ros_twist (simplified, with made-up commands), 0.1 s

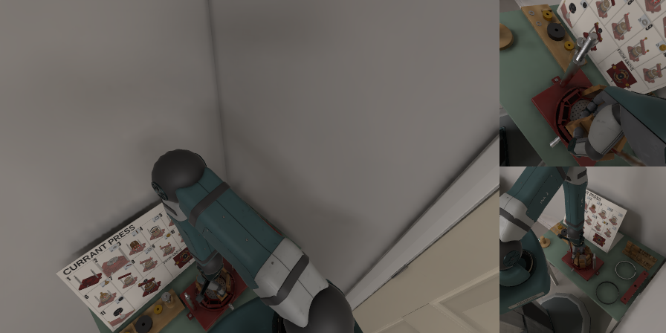R 306 147 88, -42 -30 -86, 71 47 -52, 9, tips 18 26 107, 19 56 108, 7 45 66. Base. Camera 14 143 1014, 64 -26 -72, -38 -93 0

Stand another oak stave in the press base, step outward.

twist: {linear: {x: -0.007, y: -0.013, z: -0.022}, angular: {x: 0.00, y: 0.00, z: 0.00}}
gripper: {position: 0.007}
thumb: {thumb_x: 0.000, thumb_y: 0.000, thumb_z: 0.000}
index: {index_x: 0.000, index_y: 0.000, index_z: 0.000}
middle: {middle_x: 0.000, middle_y: 0.000, middle_z: 0.000}
cmd_vel: {linear: {x: 0.000, y: 0.000}, angular: {z: 0.00}}
